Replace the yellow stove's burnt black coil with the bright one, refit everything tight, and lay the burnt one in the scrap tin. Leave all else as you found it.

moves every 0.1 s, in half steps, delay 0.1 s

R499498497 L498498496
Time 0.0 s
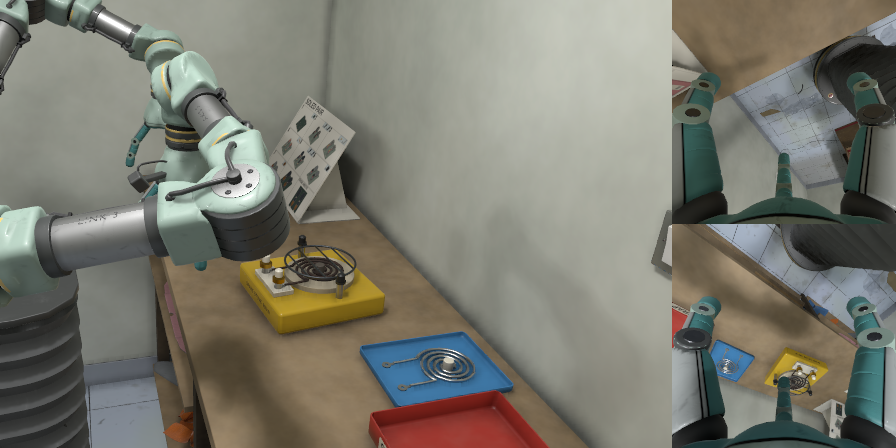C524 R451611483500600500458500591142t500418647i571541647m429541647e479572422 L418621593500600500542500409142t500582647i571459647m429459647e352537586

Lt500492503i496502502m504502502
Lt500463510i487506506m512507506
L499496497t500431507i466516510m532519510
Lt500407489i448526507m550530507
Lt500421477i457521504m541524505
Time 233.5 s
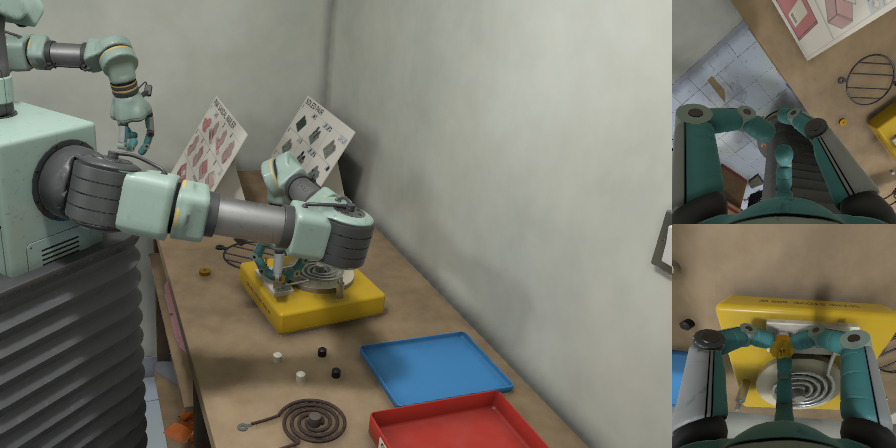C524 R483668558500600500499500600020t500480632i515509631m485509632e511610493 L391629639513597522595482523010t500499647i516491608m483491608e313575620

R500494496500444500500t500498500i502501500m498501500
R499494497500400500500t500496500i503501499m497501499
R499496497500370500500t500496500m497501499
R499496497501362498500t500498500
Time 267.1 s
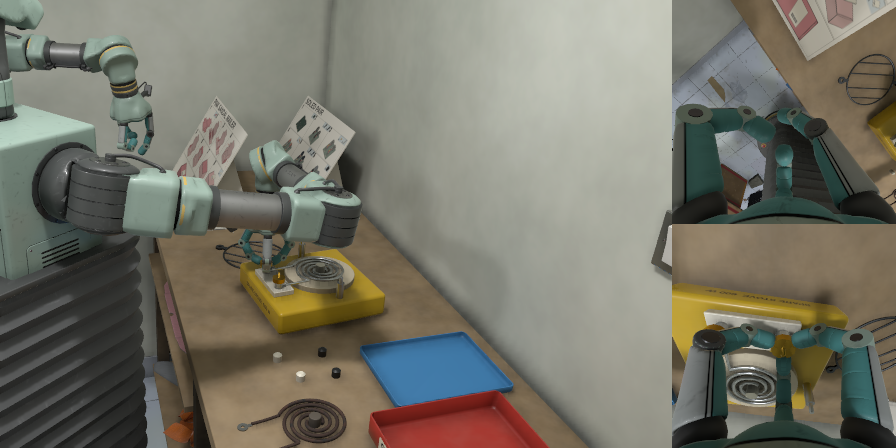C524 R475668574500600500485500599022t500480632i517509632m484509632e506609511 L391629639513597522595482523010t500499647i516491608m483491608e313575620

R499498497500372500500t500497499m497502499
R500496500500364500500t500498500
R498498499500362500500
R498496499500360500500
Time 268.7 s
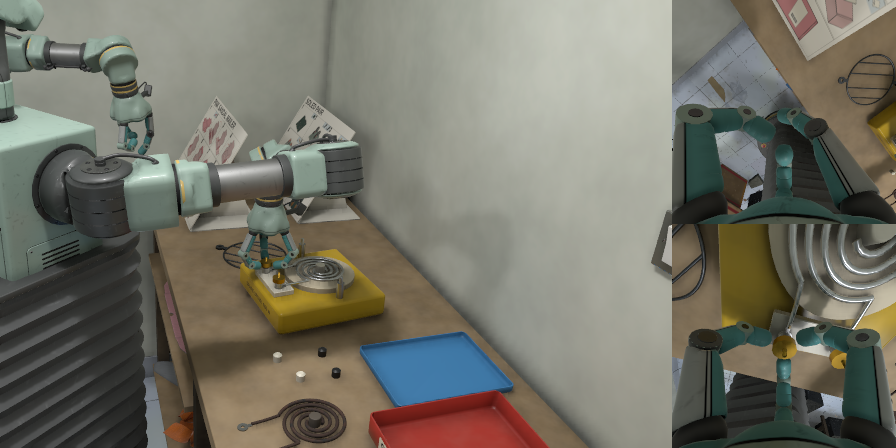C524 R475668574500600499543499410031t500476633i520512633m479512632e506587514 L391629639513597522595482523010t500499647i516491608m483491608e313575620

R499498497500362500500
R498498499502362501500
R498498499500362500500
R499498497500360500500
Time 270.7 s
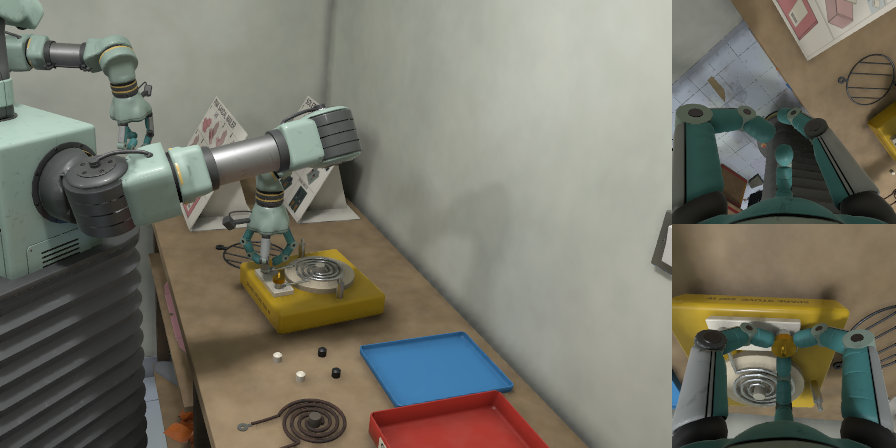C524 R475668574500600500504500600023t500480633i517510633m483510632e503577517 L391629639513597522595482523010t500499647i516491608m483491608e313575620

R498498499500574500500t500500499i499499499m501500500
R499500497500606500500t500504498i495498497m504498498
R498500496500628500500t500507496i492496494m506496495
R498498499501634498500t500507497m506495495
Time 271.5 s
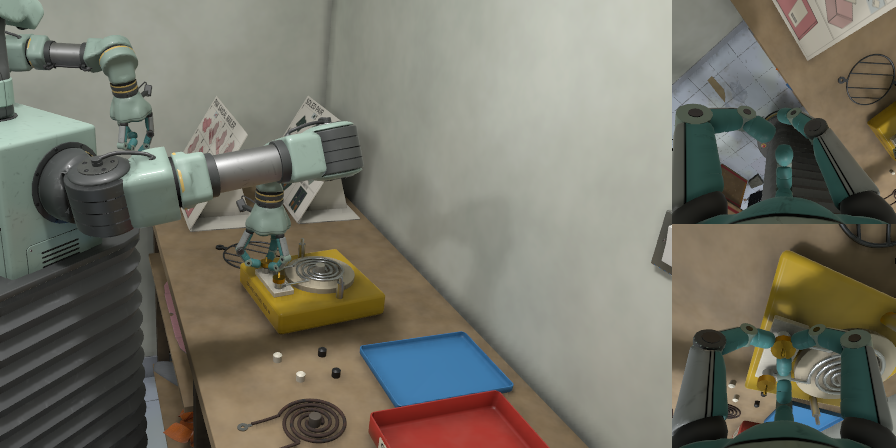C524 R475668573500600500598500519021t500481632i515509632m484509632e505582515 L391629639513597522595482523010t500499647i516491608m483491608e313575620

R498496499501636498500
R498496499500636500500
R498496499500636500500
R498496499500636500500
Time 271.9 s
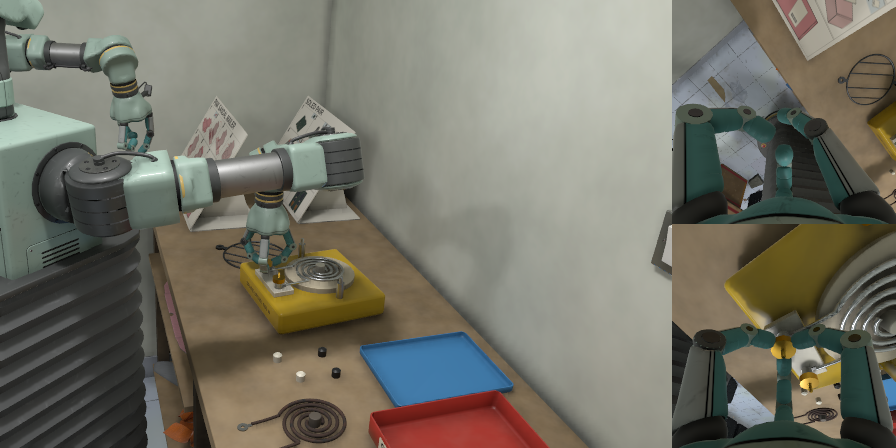C524 R475668573500600500571500429021t500481632i515509632m484509632e506587514 L391629639513597522595482523010t500499647i516491608m483491608e313575620

R498496499501636498500e501520503
R500496500500636500500
R500496500500636500500
R500498500500636500500
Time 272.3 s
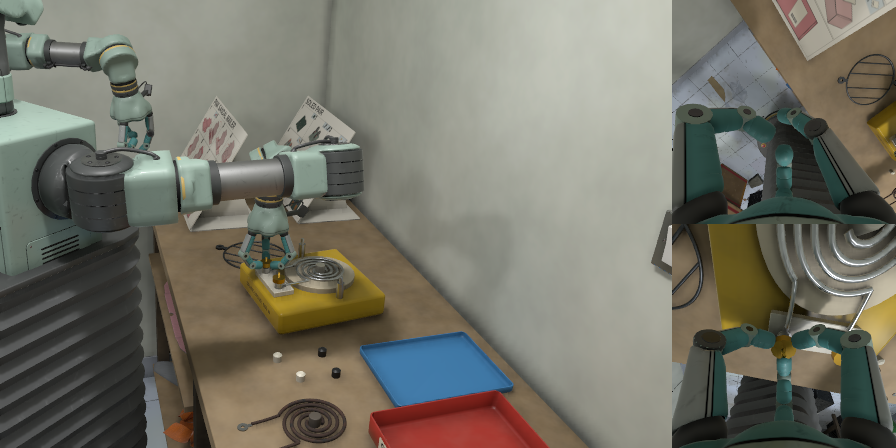C524 R475668573500600500492500400021t500481632i515509632m484509632e507591513 L391628639513597522595482524010t500499647i516491608m483491608e313574620

R500496500501636498500
R500496500501636498500
R500496500500636500500
R500496500500636500500e499524502
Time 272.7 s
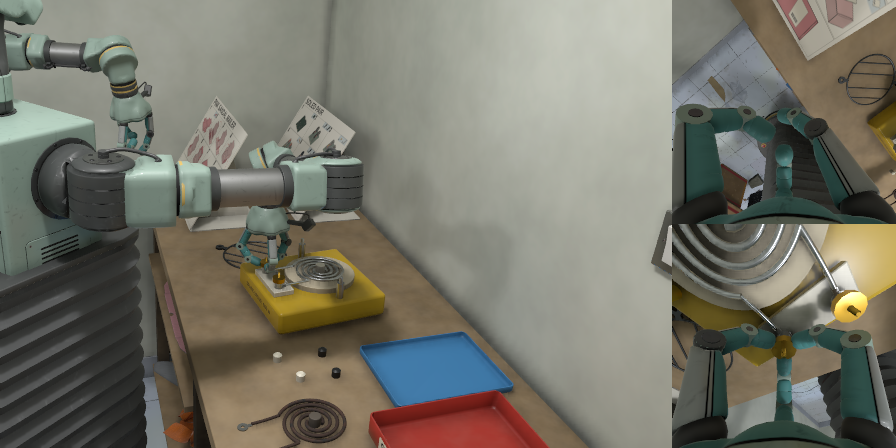C524 R475668573500600500419500441021t500481632i515509632m484509632e507596512 L391629639513597522595482524010t500499647i516491608m483491608e313574620

R500496500500636500500
R500496500500636500500
R500496500500636500500
R500496500500636500500
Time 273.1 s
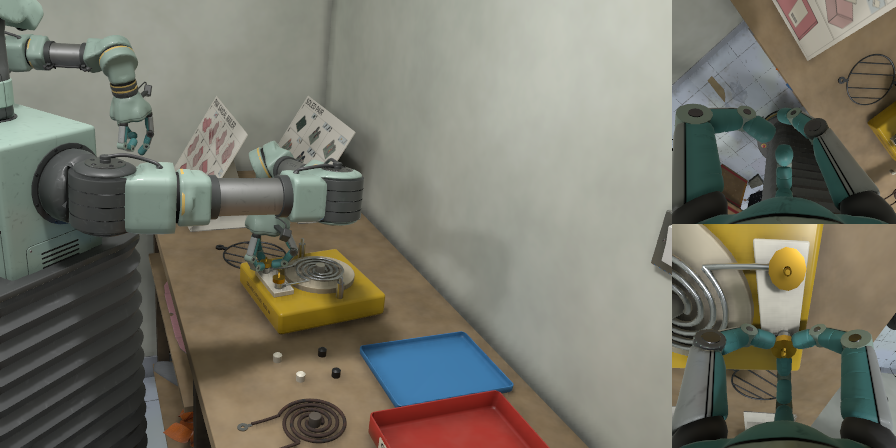C524 R475668573500600500403500523021t500481632i516509632m485509631e507601511 L391628639513597522595481523010t500499647i516491608m483491608e313575620

R500496500500636500500
R500496500500636500500i491494495m508492494
R500496500500636500500
R501496498500628500500
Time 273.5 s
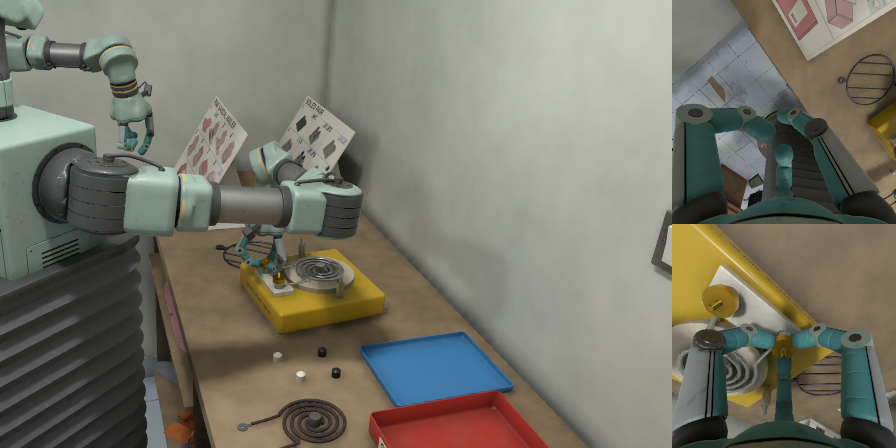C524 R475668574500600500454500589021t500480632i516508632m485508631e506607511 L391629639513597522595482523010t500499647i516491608m483491608e313575620

R499496497500588500500
hold
R499496497501510498500
Rt500505498i494497497m504495496
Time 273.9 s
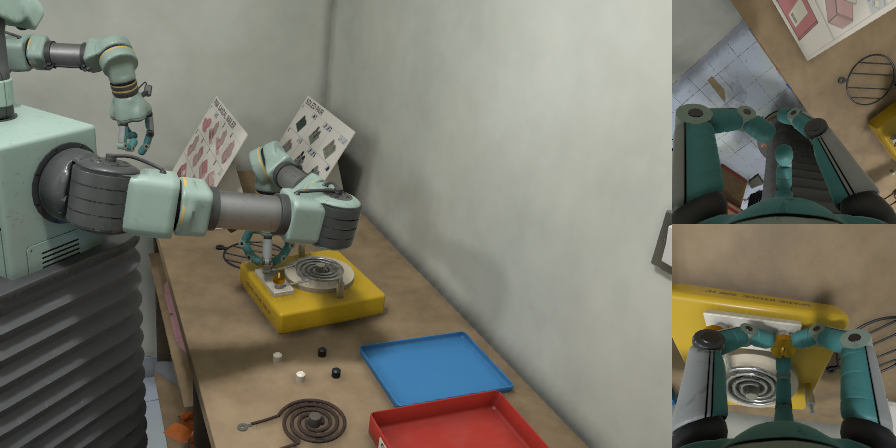C524 R475668574500600500491500600021t500480632i516508632m485508632e506610510 L391629639513597522595482523010t500499647i516491608m483491608e313575620

R499496497500500500500
Rt500504498i495497497m503496497
R499496497500496500500t500501499i498499499m502498499
R499494497500484500500t500499500i501500500m500501500
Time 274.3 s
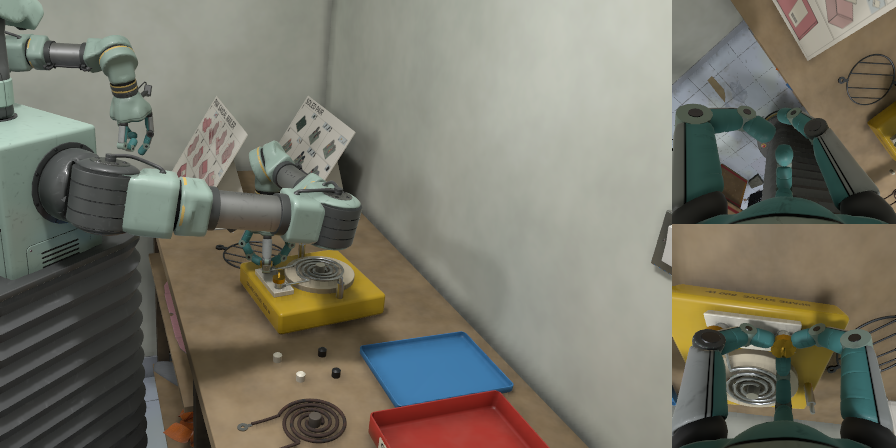C524 R475668574500600500491500600021t500480632i516508632m484508632e506610510 L391629639513597522595482523010t500499647i516491608m483491608e313575620

R499494497500444500500t500498500i502501500m499501500
R499496497500402500500t500497499i503501499m498502499
R498496499500372500500t500497499i503501499m498501499e503462507
R498498499500364500500t500498500
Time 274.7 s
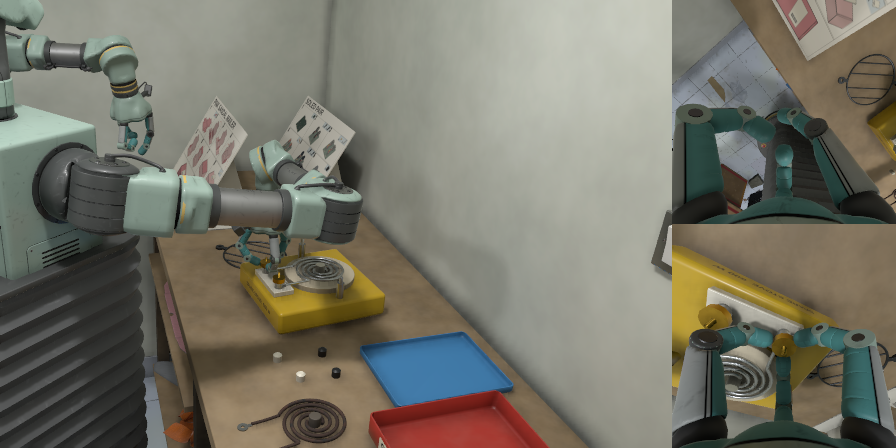C524 R475668574500600500443500582027t500477632i519510632m482510632e507606511 L391629639513597522595482523010t500499647i516491608m483491608e313575620

R498498499500362500500m499501500
R499498497500362500500i501501501m498501501
R499498497500360500500m498502501
R499496497500360500500
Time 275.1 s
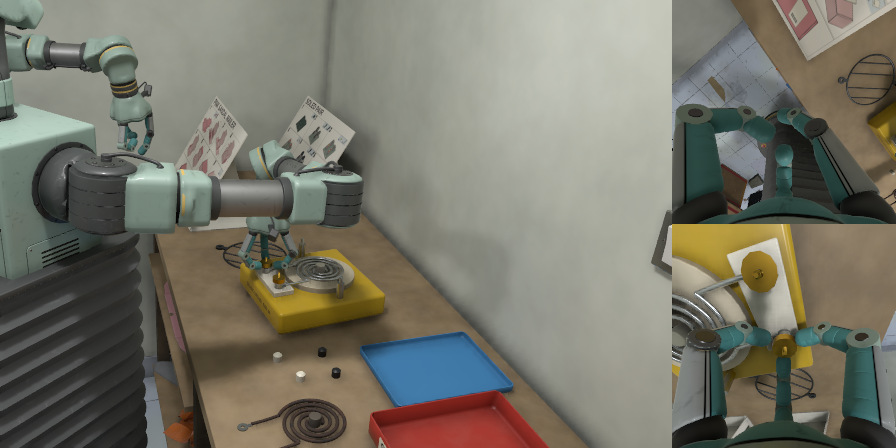C524 R475668574500600500400500509030t500476632i520511633m480511632e507600511 L391629639513597522595482523010t500499647i516491608m483491608e313575620

R498498499500360500500
R498496499500362500500i500501500
R498498499500362500500
R499496497500362500500
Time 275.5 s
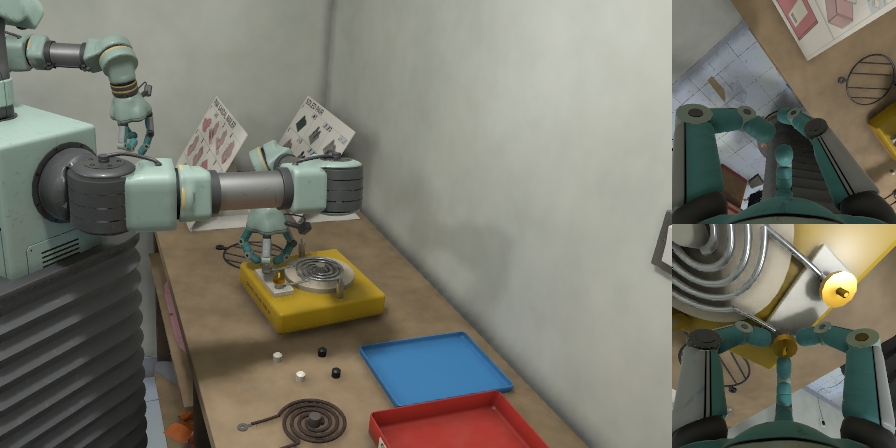C524 R475668574500600500430500428031t500476632i520512633m479512632e507594512 L391629639513597522595482523010t500499647i516491608m483491608e313575620

R499498497500362500500
R499496497500362500500
R499498497500360500500
R498498499500360500500
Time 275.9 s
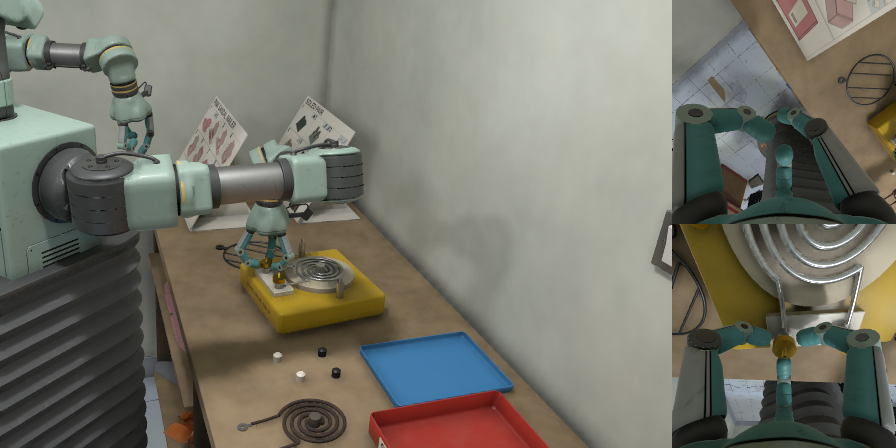C524 R475668574500600500500500400032t500476632i520512633m479512632e506591513 L391629639513597522595482523010t500499647i516491608m483491608e313575620

R498498499500360500500
R498496499500362500500
R499496497500362500500e492470509
R499498497500362500500
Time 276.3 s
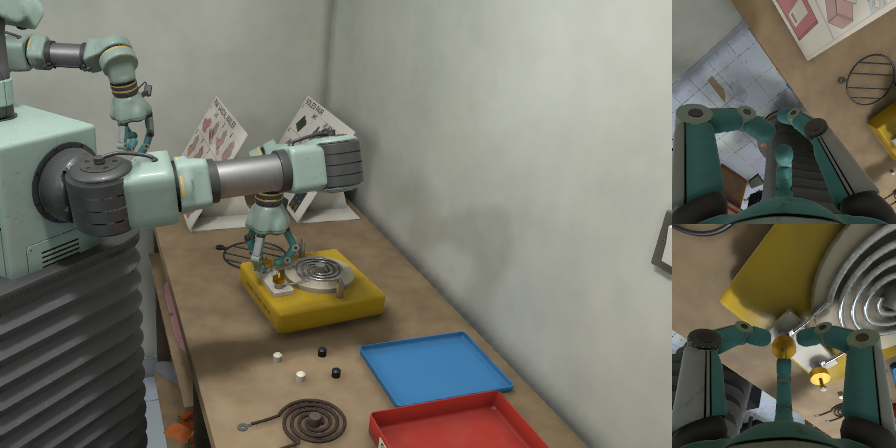C524 R475668574500600500584500445032t500476632i520512633m479512632e505585514 L391629639513597522595482523010t500499647i516491608m483491608e313575620

R499498497500362500500
R498496499500360500500
R499496497500360500500
R499498497500362500500
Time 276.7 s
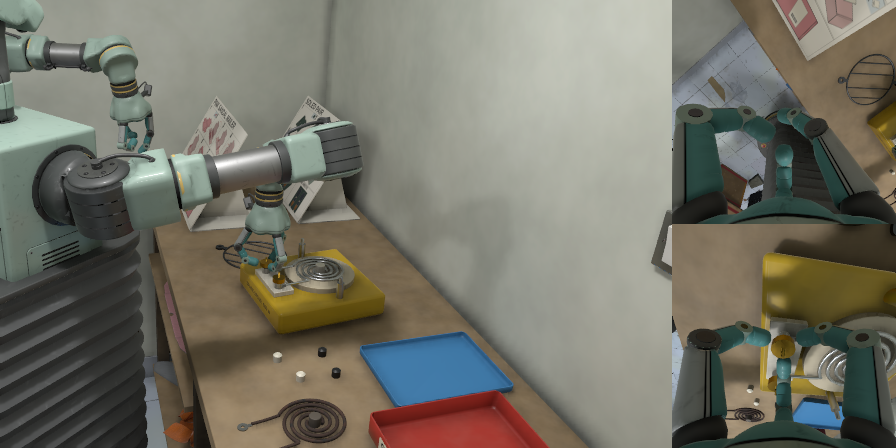C524 R475668574500600500595500530032t500476632i520512633m479512632e504581516 L391628639513597522595482523010t500499647i516491608m483491608e313575620

R499498497500362500500
R498498499500362500500
R498498499500360500500
R498496499500370500500
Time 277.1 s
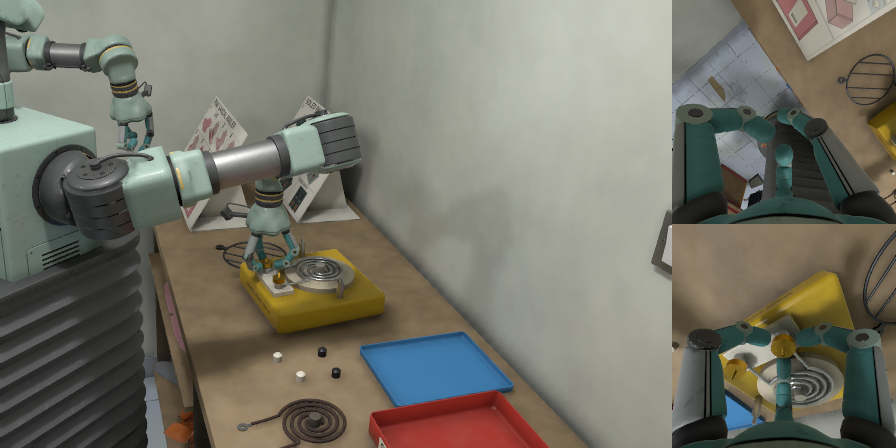C524 R475668574500600500538500593032t500476632i520512633m479512632e503578516 L391629639513597522595482523010t500499647i516491608m483491608e313575620

R499496497500410500500
R499498497500456500500
hold
hold
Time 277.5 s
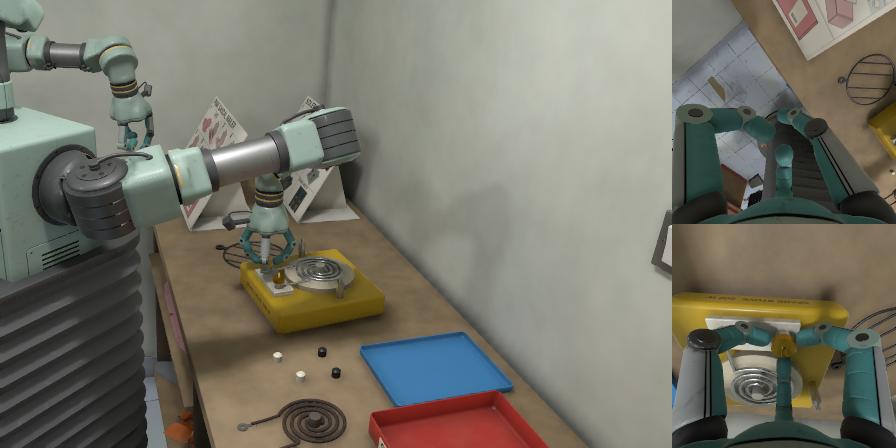C524 R475668574500600500498500600032t500476632i520512633m479512632e503577517 L391629639513597522595482523010t500499647i516491608m483491608e313575620

hold
R499498497500506500500t500505500i496497500m504498500
R499498497500510500500
R499498497500522500500i495497500m504498500
R498498499500538500500t500498500i495497500m504498500
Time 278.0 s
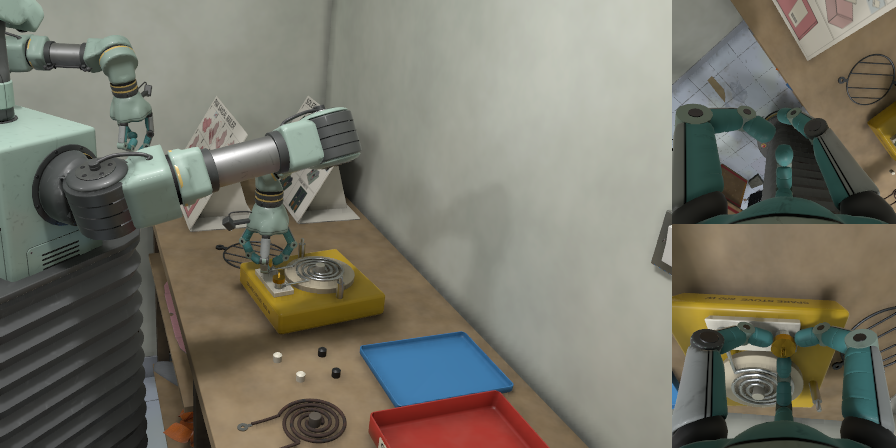C524 R475668574500600500502500600025t500479632i518510633m482510632e503577517 L391629639513597522595482523010t500499647i516491608m483491608e313575620

R498498499500574500500t500498500i500500499m504498500
R501498498500608500500t500500499i498500499m501499500
R500498496500628500500t500504498i494498496m504497497
R499498497500634500500t500507497i491495494m507495494
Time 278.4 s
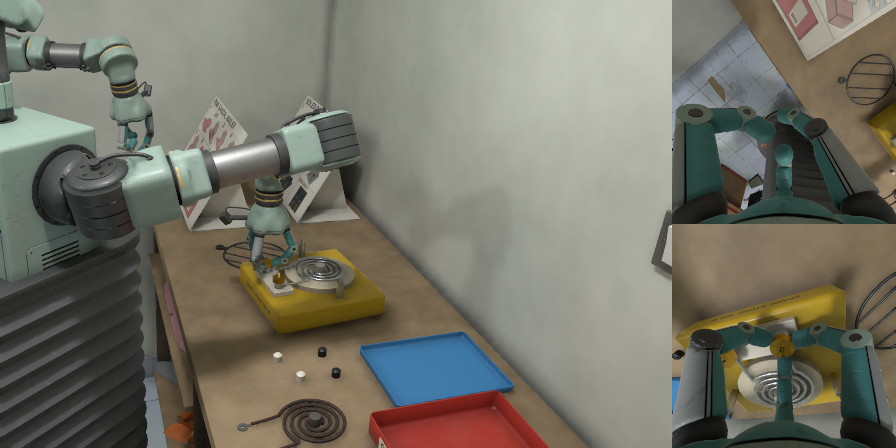C524 R475668574500600500541500591024t500478632i517509633m485510633e503578516 L391629639513597522595482523010t500499647i516491608m483491608e313575620

R498498496500636500500t500508496i489494493m510493492
R498498496500636500500
R497496498500636500500i491494494m509493494e504512498
R497496498500636500500
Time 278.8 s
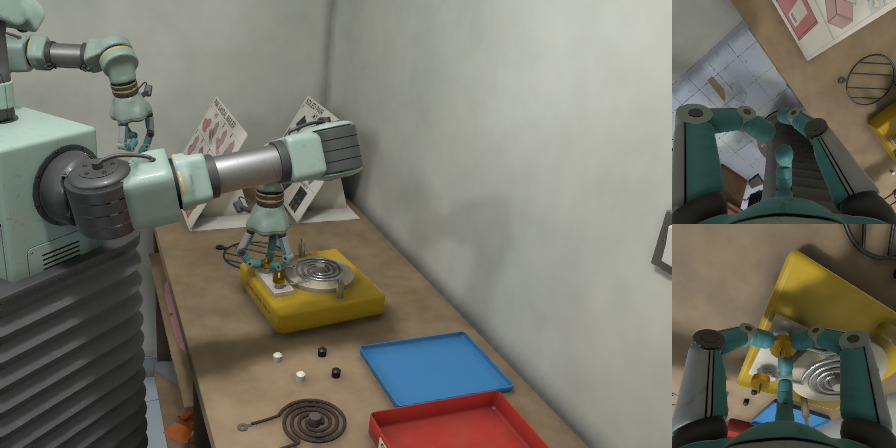C524 R475668574500600500598500519020t500480631i514509631m486510632e505583515 L391629639513597522595482523010t500499647i516491608m483491608e313575620

R497496498501636498500m508493494
R496496500501636498500
R496496500500636500500
R497496501500636500500
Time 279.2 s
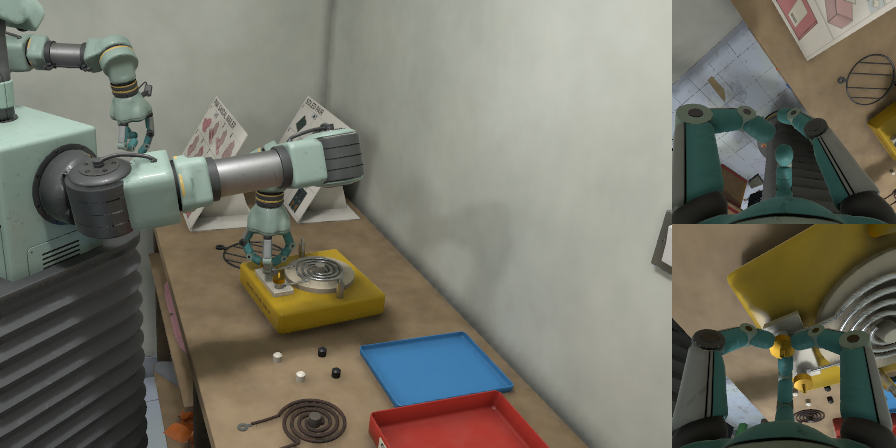C524 R475668573500600500578500437020t500480631i514509632m486510632e506586514 L391629639513597522595482523010t500499647i516491608m483491608e313575620

R497496501500636500500
R497496501501636498500
R498496503501634498500
R498496503501634498500
